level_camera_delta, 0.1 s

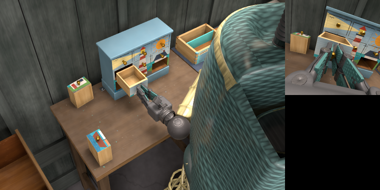R 3 947 843, -59 4 81, 81 -1 59, 10. Camera 1899, 0 75 66, 100 0 0

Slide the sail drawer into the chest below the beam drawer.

R498500503500500500491
